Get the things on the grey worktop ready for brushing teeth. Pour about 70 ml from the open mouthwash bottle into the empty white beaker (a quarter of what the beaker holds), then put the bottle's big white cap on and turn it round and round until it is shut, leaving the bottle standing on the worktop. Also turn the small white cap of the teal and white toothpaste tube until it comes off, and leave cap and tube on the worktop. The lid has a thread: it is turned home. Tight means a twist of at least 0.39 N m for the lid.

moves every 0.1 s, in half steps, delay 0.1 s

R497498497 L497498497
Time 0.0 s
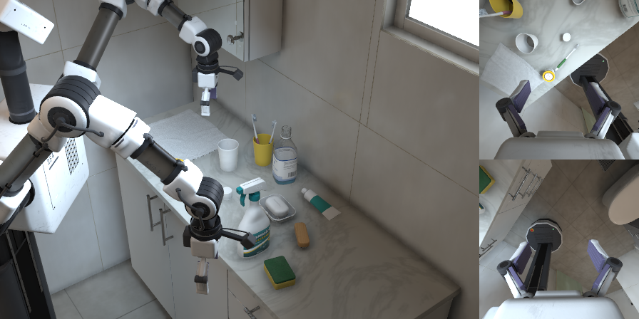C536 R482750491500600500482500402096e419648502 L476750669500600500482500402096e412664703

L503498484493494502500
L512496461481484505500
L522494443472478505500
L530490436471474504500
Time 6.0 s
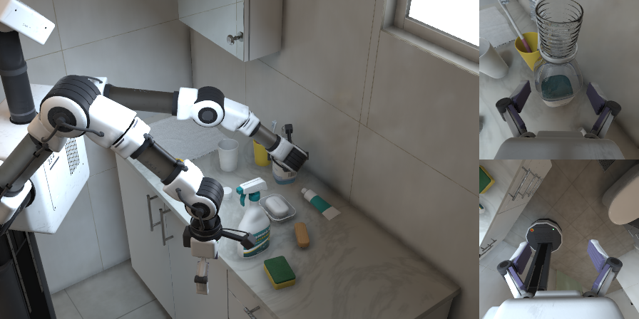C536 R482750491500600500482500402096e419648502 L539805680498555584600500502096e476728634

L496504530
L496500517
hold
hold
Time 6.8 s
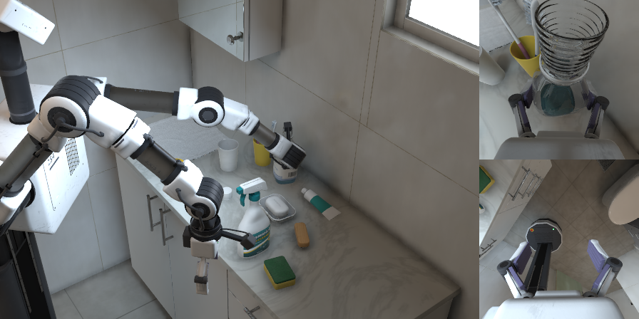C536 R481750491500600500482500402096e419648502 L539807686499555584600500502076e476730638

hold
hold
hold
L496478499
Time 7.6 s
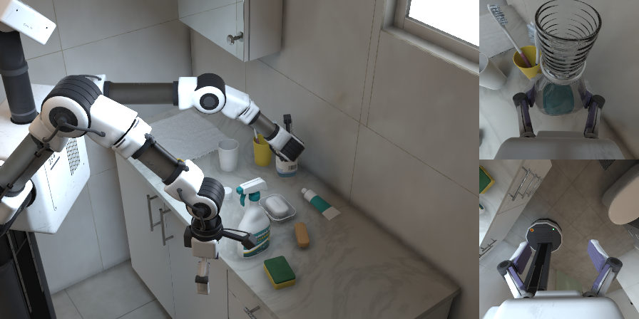C536 R482751491500600500482500402096e419648502 L540797686504555583600496497070e476720639

L480420493493528481500
L460444485493530481500
L441466474494530482500
L422486466494528482500
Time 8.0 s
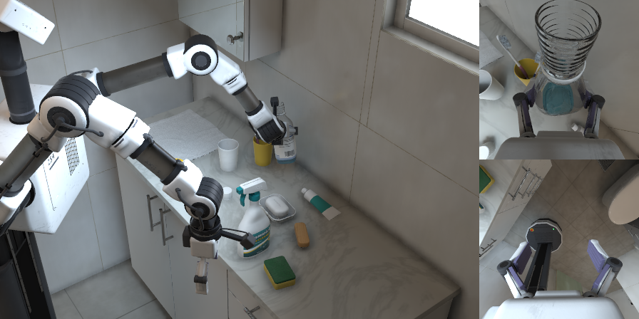C536 R481750491500600500482500402096e419648502 L535784684529557577596482477070e471692645

L411500463493528481500
L414518472493530481500
L422532487493530481500
L444552511493530481500
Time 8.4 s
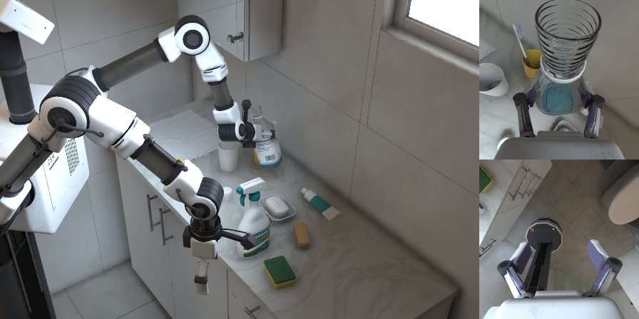C536 R481750491500600500482500402096e419648502 L519785677552555565585468459070e465680651

L464566530492530478500
L481570539489526475500
L489562535486522473500
L494542523483514470500
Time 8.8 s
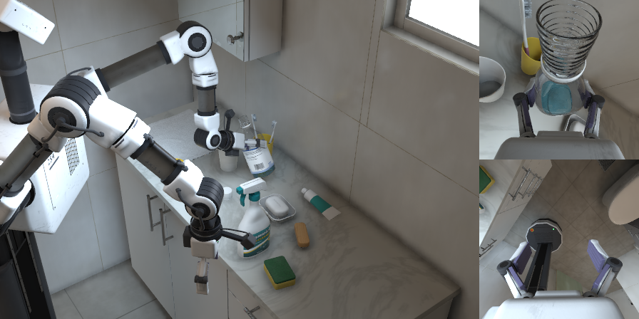C536 R482750491500600500482500402096e419648502 L513797682572549550570451447070e465692669

L495526512479506469500
L500512503476502470500
L504508498476500470500
L505506497477500471500
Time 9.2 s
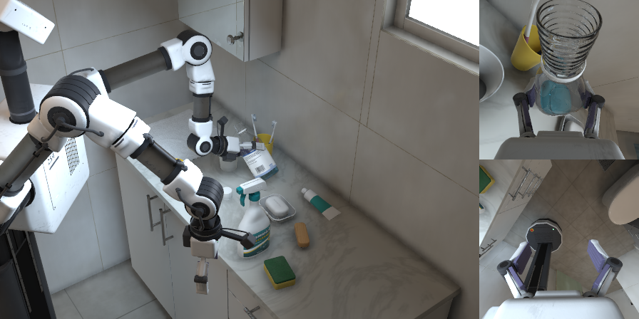C536 R481750491500600500482500402096e419648502 L513803684583540539555430454070e464703678

L505506494479500472500
L505502494482500475500
L502500494485500480500
L501498496491500490500
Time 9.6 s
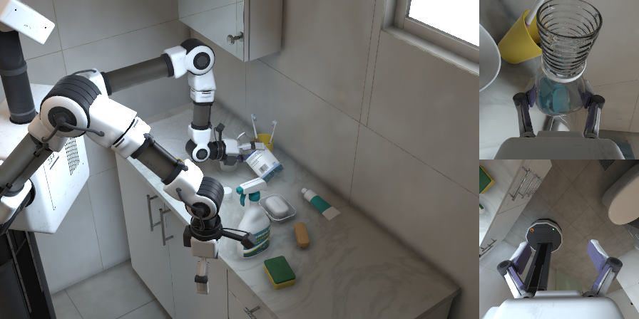C536 R482750491500600500482500402096e419648502 L514804683589529534541416465070e465710677

hold
hold
hold
L496496499500500497500
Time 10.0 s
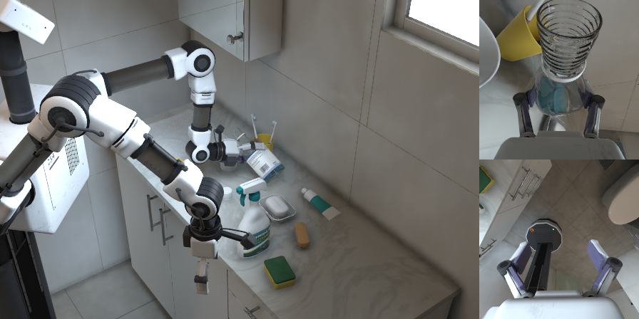C536 R482750491500600500482500402096e419648502 L515804683590528533539414468070e466711677

L496496499498500496500
L500498497492500488500
L501496496484498479500
L502494494479498475500
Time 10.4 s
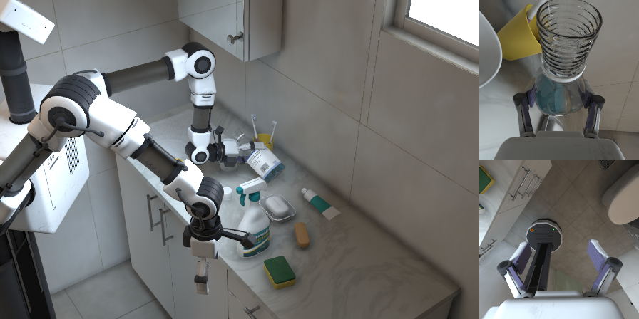C536 R482750491500600500482500402096e419648502 L515805683591524533534410471070e466713676

L501492496478500474500
L500490497479500475500
L497486497479500475500
L497478497479500475500
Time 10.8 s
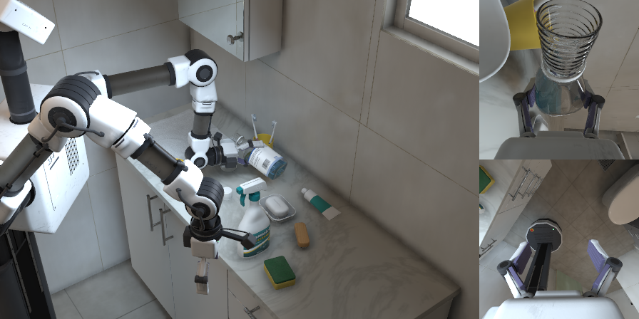C536 R482750491500600500482500402096e419648502 L515804682594513530518403485070e468718674

L497472497481500473500
L496470499481500473500
L494470501481500476500
L493474502484500479500
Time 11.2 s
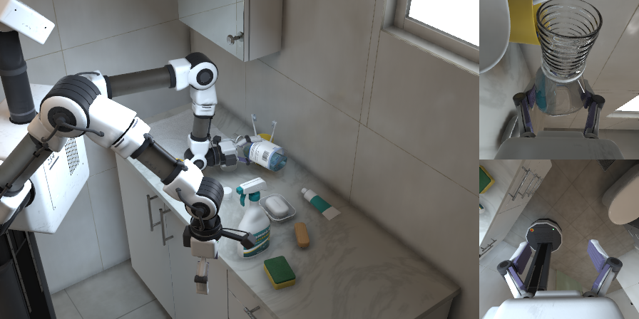C536 R482750491500600500482500402096e419648502 L515799682596500529500400500070e468720673

L493478502487500484500
hold
L498492499498500496500
hold
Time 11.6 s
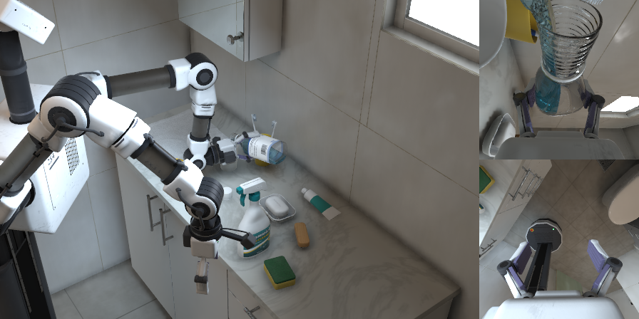C536 R482750491500600500482500402096e419648502 L515796683595494529492401507070e468721674

L497496497
hold
hold
hold
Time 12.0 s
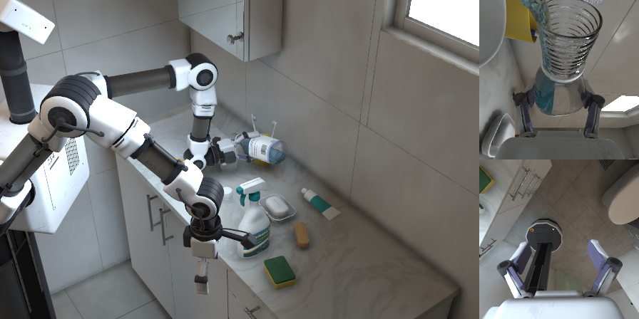C536 R482750491500600500482500402096e419648502 L515796683595493529491401507070e468721674

hold
hold
hold
hold
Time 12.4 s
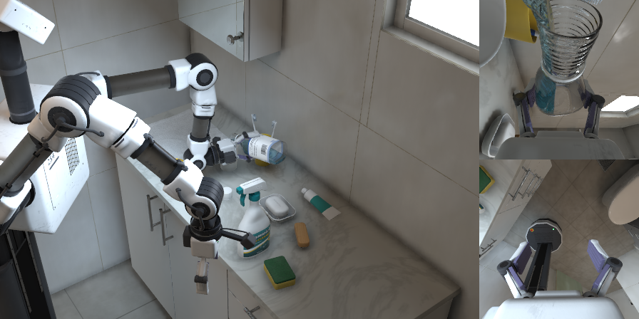C536 R482750491500600500482500402096e419648502 L515796683595493529491401507070e468721674

hold
L498502499503500505500
L500508497508500509500
L501516496513500516500
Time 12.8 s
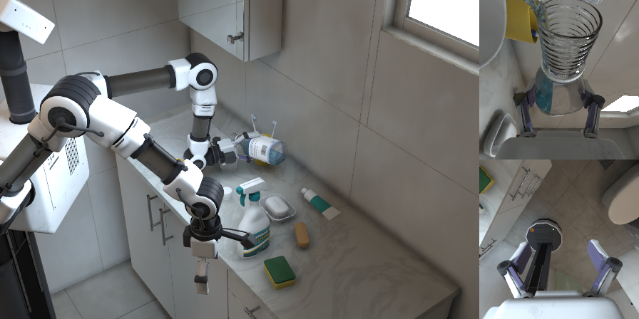C536 R482750491500600500482500402096e419648502 L515796683595495529493400505070e468721674

L501524496519500521500
L501526496521500525500
L498522496521500525500
L497516497521500525500
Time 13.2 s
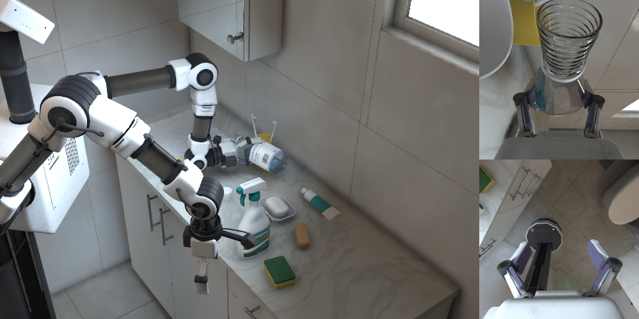C536 R482750491500600500482500402096e419648502 L516802682595505530508401493070e468721673

L496510499521500525500
L494506501521500525500
L493502502521500525500
L493498502521500525500
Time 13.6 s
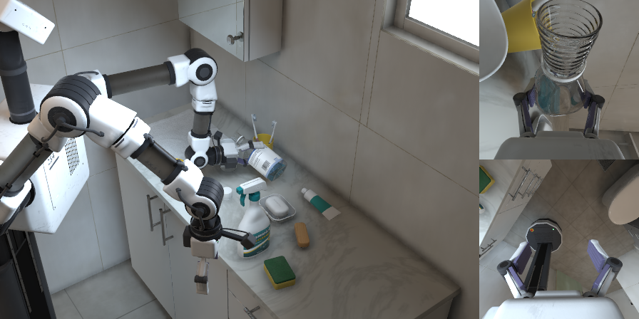C536 R482750491500600500482500402096e419648502 L515804682594517531524405480070e467717674

L493494502518500523500
L494494501511500515500
L496496499
hold
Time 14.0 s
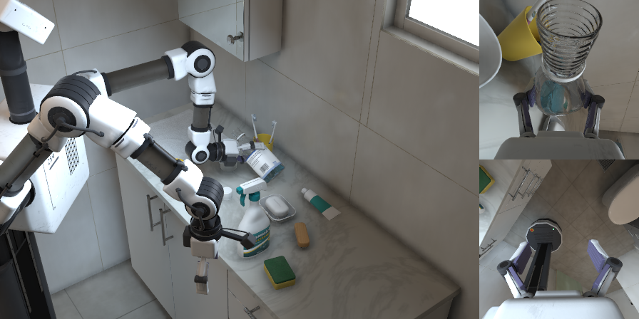C536 R482750491500600500482500402096e419648502 L514804683590527534538413468069e466712676

hold
L498496499
hold
L497494497
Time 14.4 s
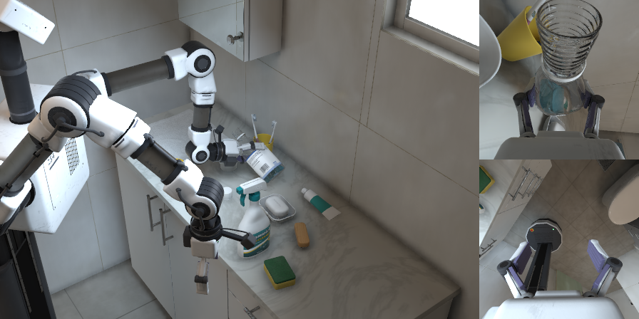C536 R482750491500600500482500402096e419648502 L514804683590527534538413468069e466712676

hold
L496494499
hold
hold
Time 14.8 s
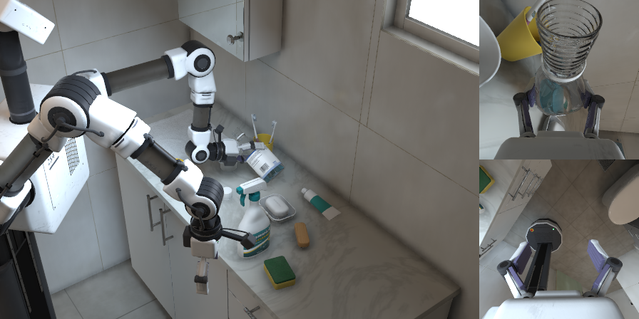C536 R482750491500600500482500402096e419648502 L514804683590527534538413468069e466711676

hold
hold
L497496497501500498500
L496496499506500505500
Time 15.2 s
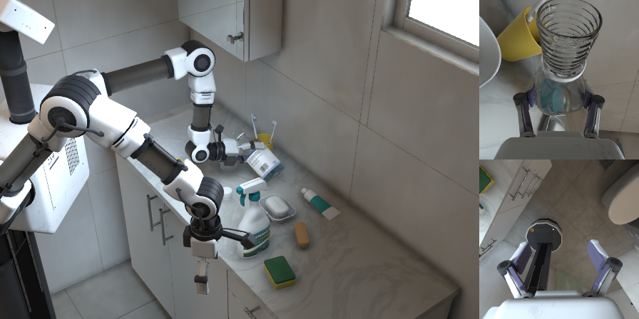C536 R482750491500600500482500402096e419648502 L514804683590527534538413468069e466711677

L494496501511500512500
L493494502516500518500
L492492504521500522500
L491488505521500525500
